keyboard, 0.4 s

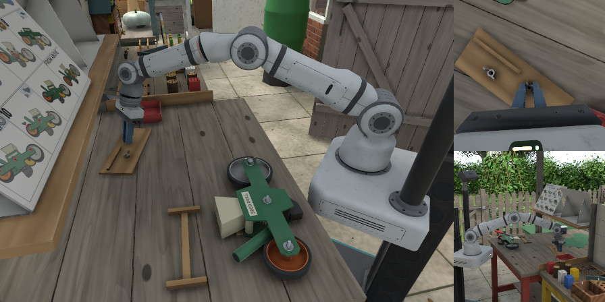R -337 543 853, -21 96 -18, -65 0 76, 15. Base. Camera 568, 0 57 82, 100 0 0

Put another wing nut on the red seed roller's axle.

> d32 r63 s6 e1 x15
